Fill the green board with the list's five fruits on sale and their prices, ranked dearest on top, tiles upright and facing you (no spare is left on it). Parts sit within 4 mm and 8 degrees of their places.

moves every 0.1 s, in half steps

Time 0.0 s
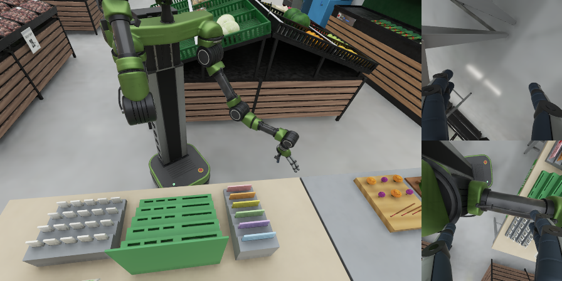C546 R422589439500600500556500417126t500426646i512574647m488574647e446607384 L637753439539588472453545576126t500575645i512426647m488426647e556691495

R498500503 L499498502
R498496503 L499494502
R498486503e503492500 L499486502e502484497
R498472503t500496499e503476500 L499470502e502470497
R498456503t500496498e503460500 L499456502e502454497
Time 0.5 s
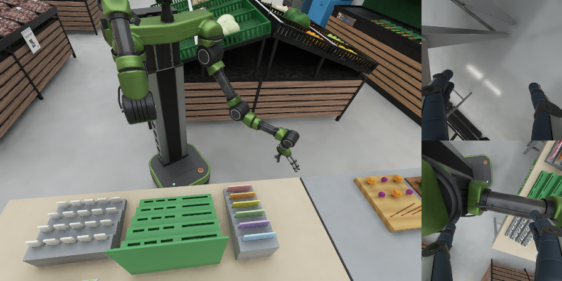C546 R422587439500600500556500417126t500426646i512574647m488574647e446605384 L637751439539588472453545576126t500575645i512426647m488426647e556689495

R498442503e502448501 L499442502e501448498
R498436503e502442501 L498436503e501446498
R498438503t500495498e502446501 L499438502e501444498
R498444503t500495498e503450500 L499442502e502444497
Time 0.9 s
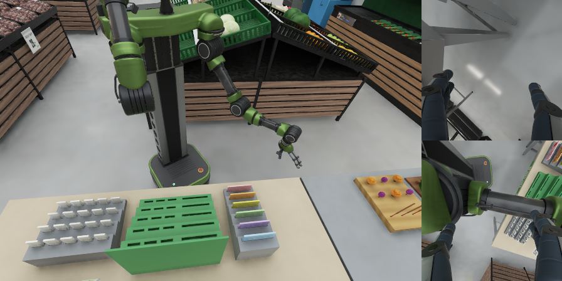C546 R422577439500600500556500417126t500426646i512574647m488574647e446595385 L637741439539588472453545576126t500575645i512426647m488426647e556681495

R498446503e503452500 L499444502e502444497
R498448503e503454500 L499448502e502444497
R498448503e503454500 L499446502e502444497
R498448503t500494497e503454500 L499446502e502444497
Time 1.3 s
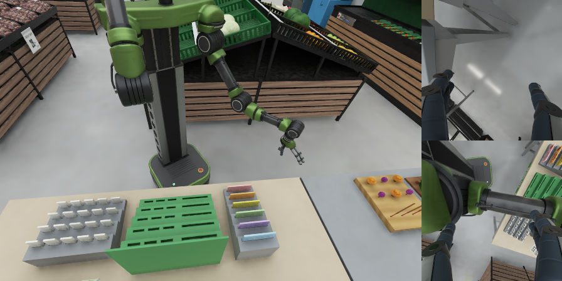C546 R422569439500600500556500417126t500426646i512574647m488574647e446586385 L637734439539588472453545576126t500575645i512426647m488426647e556672495

R498448503e503452500 L499444502e502444497
R498448503e503452500 L499446502e502444497
R498446503e503452500 L499446502e502444497
R496448505e503452500 L499448502e502444497
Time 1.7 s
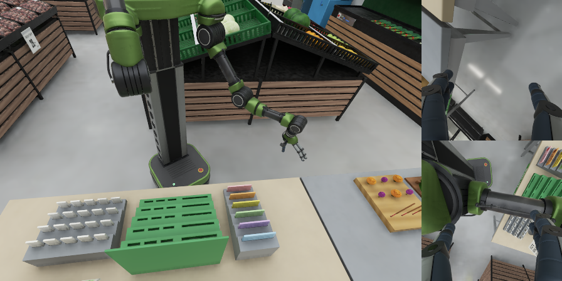C546 R422559439500600500556500417126t500425646i512574647m488574647e446578385 L637724439539588472453545576126t500575645i512426647m488426647e556664495

R496448505e503454500 L499448502e502444497
R496450505t500494497e503454500 L497448500e502444497
R496456505e503460500 L497454500e502444497
R498468503e504472498 L497466500e502450497
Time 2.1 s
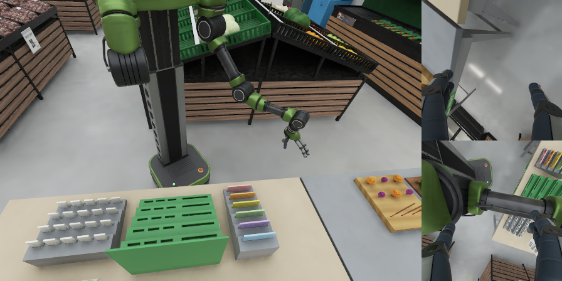C546 R422551439500600500556500417126t500426646i512574647m488574647e446569385 L637715439539588472453545576126t500575645i512426647m488426647e556655495

Rt500493497
L498492503
hold
R496500505
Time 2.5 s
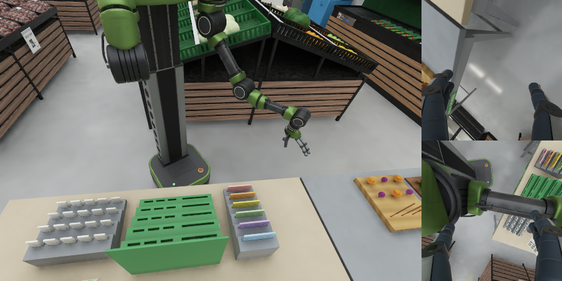C546 R422549439500600500556500417126t500425645i512574647m488574647e446567385 L637713439539588472453545576126t500575645i512426647m488426647e556651495

hold
hold
R503504502507500498500t500502499i500495500m500495500 L501496506497494500500t500495500i500505500m500505500
R514510501517502498500t500511500i500488500m500488500 L504494508497488500500t500488500i500512500m500512500
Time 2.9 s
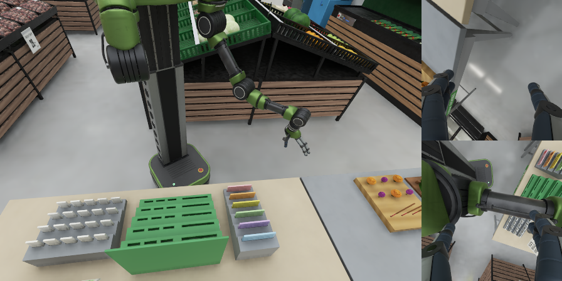C546 R423549439500600502556502417126t500426645i512570647m488570647e446568384 L637713439539588472452545575126t500572646i512429647m488429647e556651495

R535518495534504496500t500512500i500489500m500489500 L510490516495478503500t500488500i500512500m500512500
R556526488551506497500t500512500i500490499m500490499 L513486523492470504500t500489500i500511500m500511500
R578538483569508496500t500512500i500490500m500490500 L518482532491458505500t500489500i500511500m500511500
R596548479582510496500t500512500i500489500m500489500 L520480539488450506500t500489500i500511500m500511500
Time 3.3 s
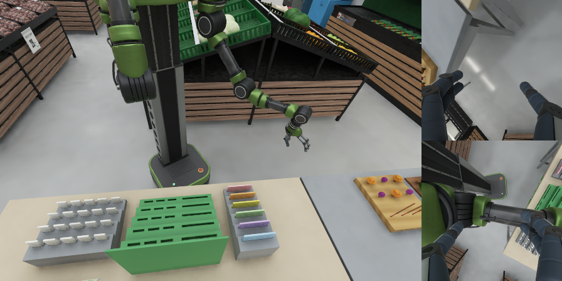C546 R433554438502595532553526419096t500443646i512556647m488556647e448584384 L640711443542587476438547563096t500557646i512444647m488444647e557651497

R607558478589514494500t500512500i500488500m500488500 L522476546488444508500t500489500i500511500m500511500
R613566480593518492500t500512500i500489500m500489500 L520474549488444508500t500489500i500511500m500511500
R615578484593522490500t500512500i500489500m500489500 L518474551488442508500t500489500i500511500m500511500
R616586490594526488500t500512500i500488500m500488500 L517472549488444508500t500489500i500511500m500511500
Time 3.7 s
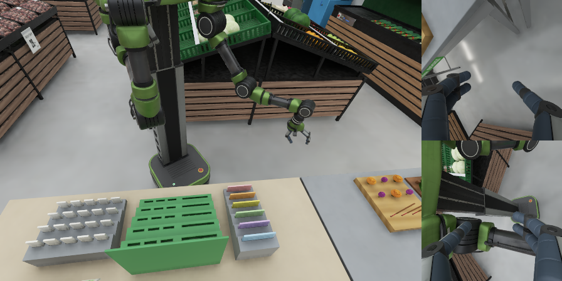C546 R452565435510565575548563439068t500457646i512543647m488543647e449619393 L643707451545588484420547536069t500544646i512457647m488457647e559651500

R615594494591532486500t500512500i500488500m500488500 L518474551488442508500t500489500i500512500m500512500
R612598500588536486500t500512500i500488500m500488500 L518472551488444508500t500488500i500512500m500512500
R608602509585542486500t500512500i500488500m500488500 L520472552488442508500t500488500i500512500m500512500
R602602517582546486500t500512500i500488500m500488500 L518472551488444508500t500487500i500513500m500513500
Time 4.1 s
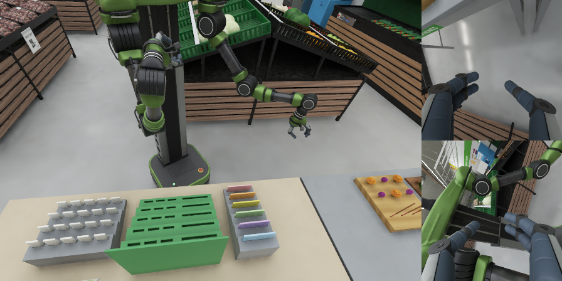C546 R472580436531519593544584469040t500472646i512528647m488528647e442653417 L647703460544589493411545504041t500530646i512471647m488471647e561651504

R592600525578552488500t500512500i500487500m500487500 L518470551488444508500t500487500i500513500m500513500
R586596530575556493500t500504499i500496499m500496499 L517470552490444510500t500495499i500504499m500504499
R578592534570560499500t500513495i500489497m500489497 L518468551490444510500t500486495i500511497m500511497
R571590536565560508500t500504499i500497499m500497499 L518468551487442510500t500496499i500503499m500503499
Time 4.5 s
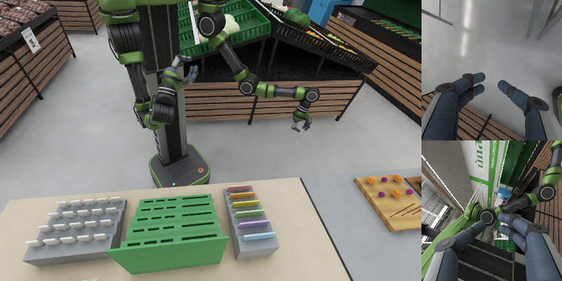C546 R487595440559479578541591494016t500484643i512517645m488517645e427672451 L650699468540592501412539472017t500516644i512483645m488483645e564650507

R564586536562558516500t500512496i500490497m500490497 L517468549487442510500t500487496i500510497m500510497
R558582536558556523500t500497502i500501501m500501501 L517468549487442510500t500503502i500499501m500499501
R552578534553550532500t500503500i500497500m500497500 L517468549487444510500t500496499i500504499m500504499
R548576533551544538500t500494503i500503502m500503502 L516468551487444510500t500507503i500497502m500497502
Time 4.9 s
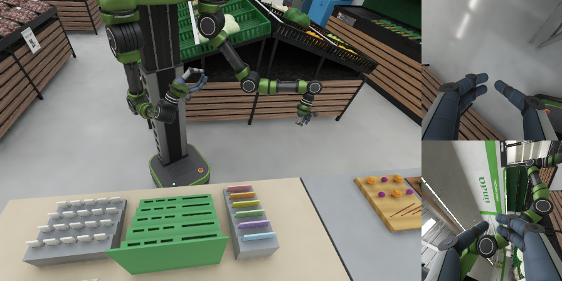C546 R497606445580467550531594512011t500486644i512515645m488515645e407675481 L653694475534594506422532445011t500513644i512486645m488486645e567649512

R542576531549538544500 L516468551486444512500
R540578530548532549500 L516466551486444512500
R537582527546526552500 L516466551486444512500
R537584524546520555500t500499500 L514464552486444512500i500499500m500499500
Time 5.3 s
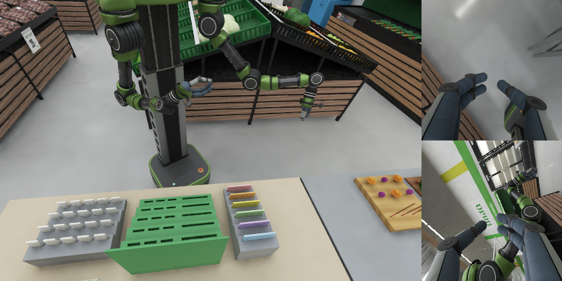C546 R506622450596484523507593537017t500483645i512516646m488516646e388669493 L656689485524597508446520418017t500518646i512484646m488484646e570648516

R537586524545518556500 L514466552484444513500
R537590524545516556500 L513466554484446513500
R538596523543516558500 L513466554484446513500
R542602521542516559500 L512466553483446515500
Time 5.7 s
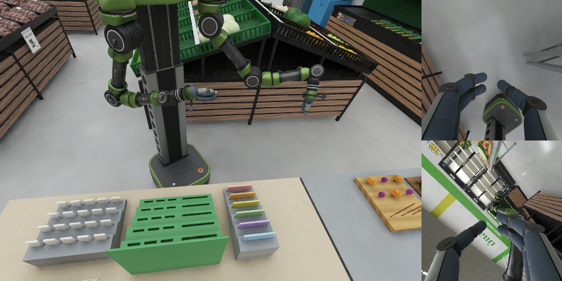C546 R513637454598511514483578560017t500482645i512516646m488516646e377666488 L658683494515599505473509404018t500518646i512483646m488483646e572647522

R545606521539518560500 L510466554483444515500
R547610522535520561500 L512466556483444515500
R545612523530520565500 L512466556483446515500
R540612524525522568500 L511466557483446515500
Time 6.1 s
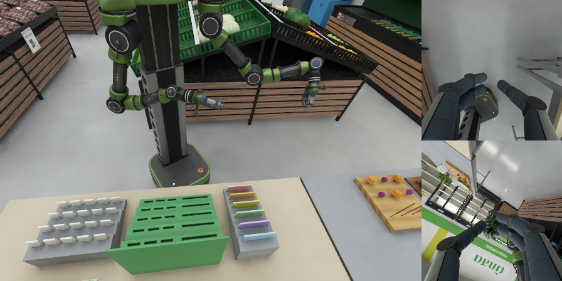C546 R521657457590542509467555576017t500482645i512516646m488516646e382670477 L660678503505600498505498400018t500518646i512483646m488483646e574647528

R535610523518520571500 L511466557482446516500
R530606524510518574500 L511466557480446515500
R521594525504514578500 L512464556480446515500
R513582528502510578500 L510466554480448515500
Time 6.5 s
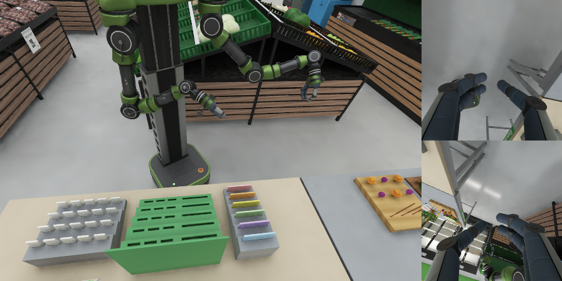C546 R526675460566575504456534583017t500482645i512516646m488516646e400674472 L662673512498599488536489407018t500518646i512483646m488483646e575646534

R503562528500506574500 L510468549482454513500
R496544527499502566500 L506472541484460510500
R493526522498500550500 L505478529487470507500
R491514518500498536500 L501484521491480505500
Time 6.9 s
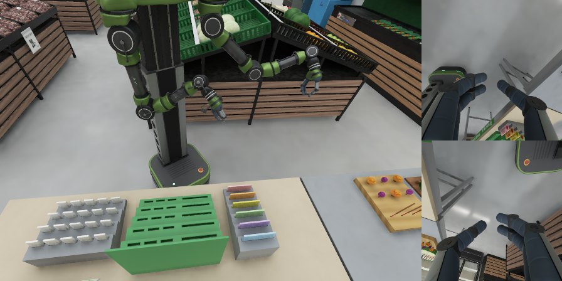C546 R525683465536593502448518583017t500482645i512516646m488516646e419675473 L664669518496597478556484419018t500518646i512483646m488483646e575645539

R493506509499498520500
hold
R496498502500500503500 L496496502500498500500
hold
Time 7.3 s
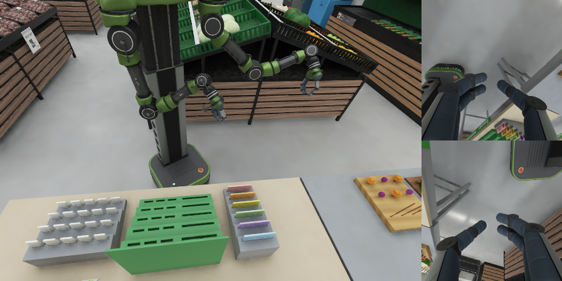C546 R525683466529596502446515583017t500482645i512516646m488516646e423675473 L664668519496597476559483421018t500518646i512483646m488483646e575645540

hold
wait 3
R496498499 L494496501
R494498501
hold
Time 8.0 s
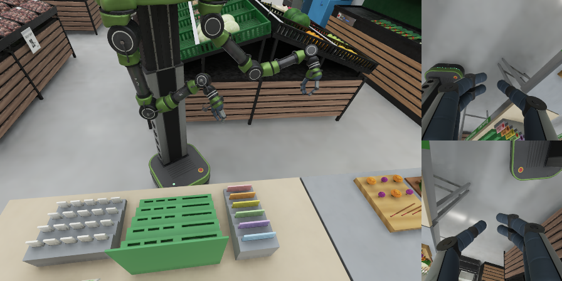C546 R525683466530596503446514583017t500482645i512516646m488516646e423675473 L664668519496597476559483421018t500518646i512483646m488483646e575646540

hold
L497496500
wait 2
B501498499
B504493495
B508486490
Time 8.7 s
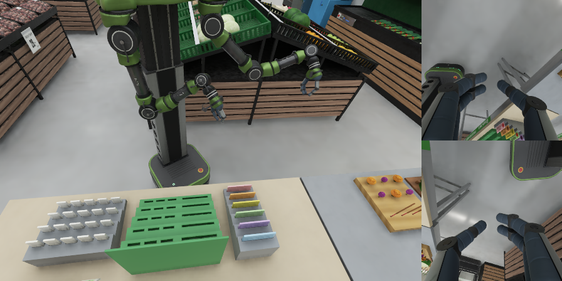C546 R524683465529596502446515583017t500482645i512516646m488516646e423675472 L664668518495597476559483421018t500518646i512483646m488483646e574646538

B513477485
B517469480
B521462475
B524456470
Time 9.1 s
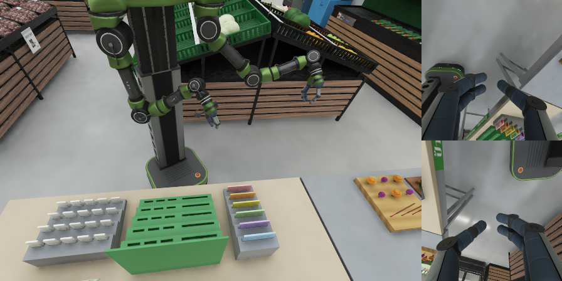C546 R514683448530596501451515586017t500482645i512516646m488516646e413675462 L657668493494597476554483418018t500518646i512483646m488483646e569646519

B527451466
B529446463
B531442461
B532438459
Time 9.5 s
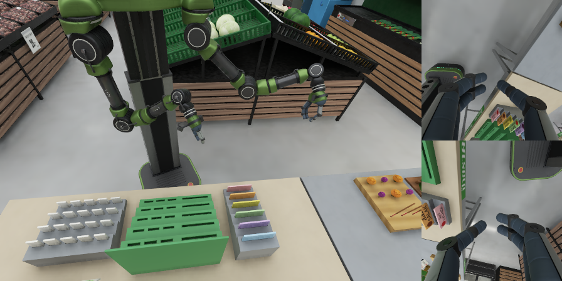C546 R495683420529596498460514591017t500482645i512516646m488516646e396675444 L641668450492597477545483412018t500518646i512483646m488483646e556646484

B533436457
B534435456
B534435457
B534436458
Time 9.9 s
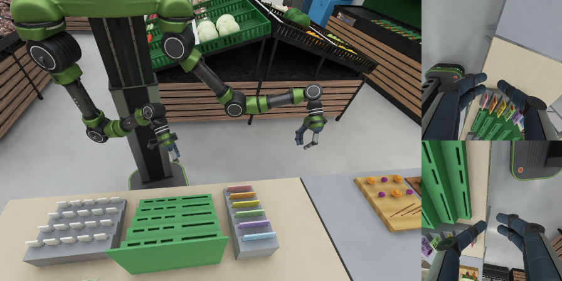C546 R466683388529595494472514595017t500482645i512516646m488516646e371675425 L615668400489597479534483407018t500518646i512483646m488483646e536646445

B533439459
B531442460
B529446463
B527450467
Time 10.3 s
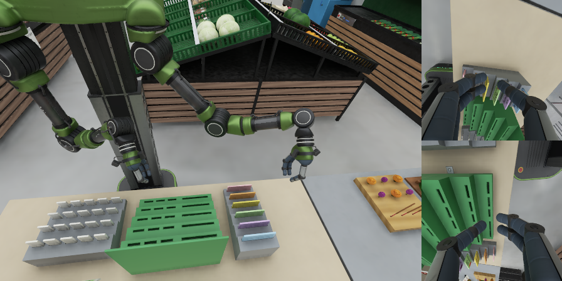C546 R438683363528596491483514598017t500482645i512516646m488516646e348675410 L587668357487597480523483404018t500518646i512483646m488483646e513646411

B524456471
B520463474
B516470479
B512478484
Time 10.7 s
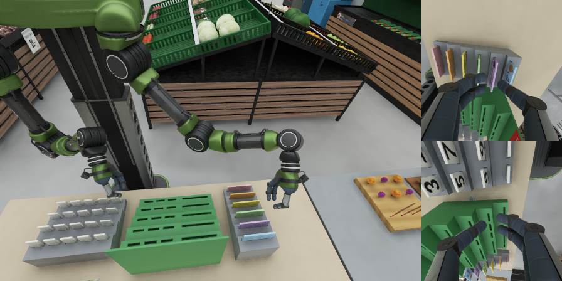C546 R417683348528595489491514599017t500482645i512516646m488516646e331675401 L565668330485597481516483403018t500518646i512483646m488483646e496645391

B508485490
B504493495
hold
hold
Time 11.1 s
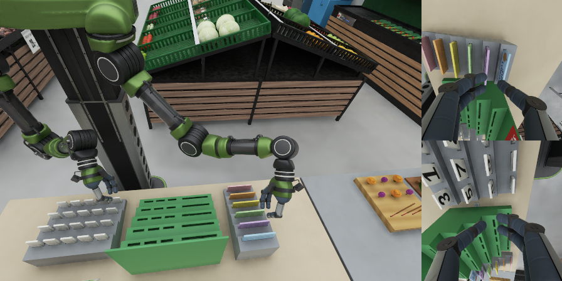C546 R411683345527595488493514599017t500482645i512516646m488516646e327675400 L559668324485597481514483402018t500518646i512483646m488483646e491646386

hold
hold
hold
hold
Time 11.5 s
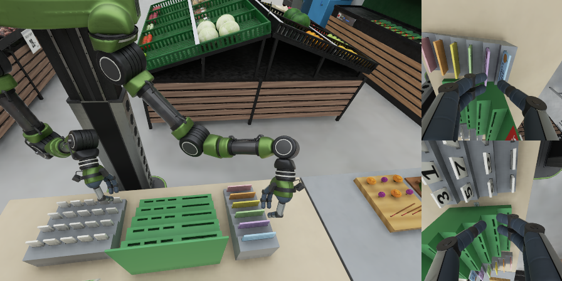C546 R412683345527596488493514599017t500482645i512516646m488516646e327675400 L560668325485597481514483402018t500518646i512483646m488483646e491646386

hold
hold
hold
R493506509
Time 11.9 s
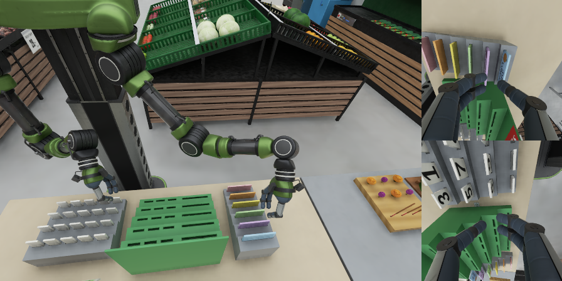C546 R412683345527596488493514599017t500482645i512516646m488516646e327675400 L560668325485597481514483402018t500518646i512483646m488483646e491646386

R485518516
R472546532
R465570544
R459588552
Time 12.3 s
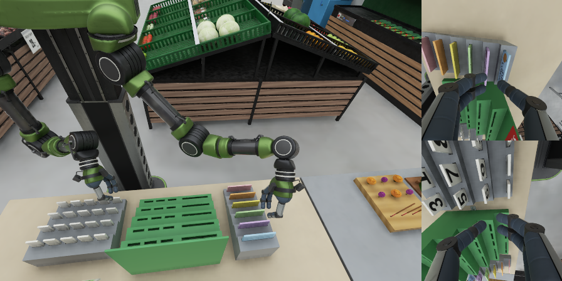C546 R409689349527596488493514599017t500482645i512516646m488516646e320675403 L560668325485597481514483402018t500518646i512483646m488483646e491646386

R460588550498502499500
R469572539
R479554527
R489534514
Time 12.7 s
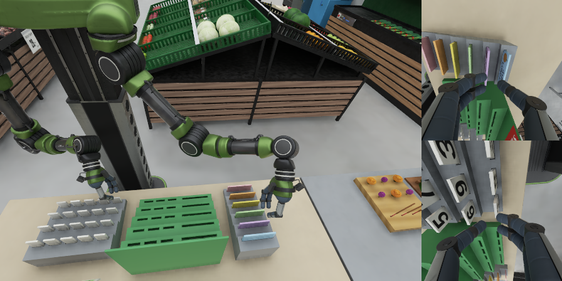C546 R403702356527595487493515599017t500482645i512516646m488516646e308675407 L560668325485597481514483402018t500518646i512483646m488483646e491646386

R495520506
R498510503
hold
hold
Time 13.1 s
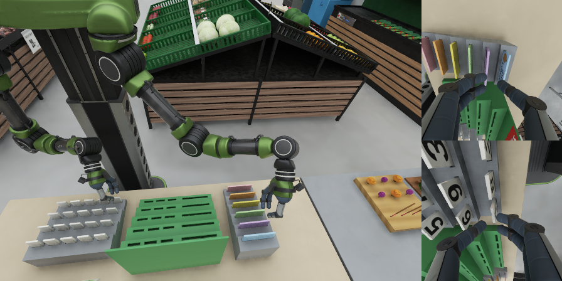C546 R403705356527595487493515599017t500482645i512516646m488516646e307675407 L560668325485597481514483402018t500518646i512483646m488483646e491645386

hold
R499510502 L491506508
R499520502499500502500 L486518517
R499538502 L477546533
